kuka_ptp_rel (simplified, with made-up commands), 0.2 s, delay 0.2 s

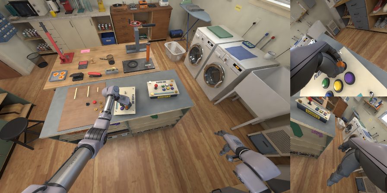R joints -30 65 126 28 -50 44, 399 -420 194, 0 0 -100, 100 0 0, 96, tips 15 -12 123, 26 105 124, 5 106 125, -16 106 122, -40 102 103. L joints 37 9 58 44 -93 -86, 571 252 84, 0 1 -100, -10 99 1, 16, tips 16 -31 124, 22 -63 125, 5 -62 125, -12 -43 56, -28 -40 51. Torso joints 775. Base. Head 11 57. Camera 228 14 855, 53 11 -84, 20 -98 0

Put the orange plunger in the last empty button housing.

R: PTP_REL {A1 -0.03, A2 0.04, A3 0.00, A4 -0.01, A5 0.03, A6 0.05}
L: PTP_REL {A1 0.11, A2 -0.06, A3 -0.66, A4 -0.07, A5 0.40, A6 -0.36}
L: GRIP(1.3)
